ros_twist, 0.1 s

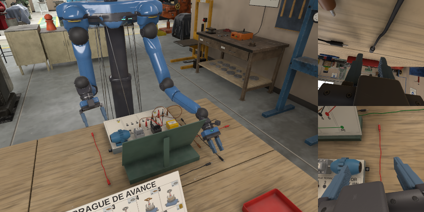R 487 -158 222, 57 23 -79, 37 -93 0, 94. L 670 480 44, 77 17 -62, -22 98 0, 36. Base. Camera 1433 -6 846, -84 17 -51, 21 98 -2

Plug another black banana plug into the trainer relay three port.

right_twist: {linear: {x: 0.000, y: 0.000, z: 0.000}, angular: {x: 0.00, y: 0.00, z: 0.00}}
right_gripper: {position: 0.094}
left_twist: {linear: {x: 0.076, y: 0.019, z: -0.055}, angular: {x: 0.00, y: 0.00, z: 0.00}}
left_gripper: {position: 0.036}
cmd_vel: {linear: {x: 0.000, y: 0.000}, angular: {z: 0.00}}
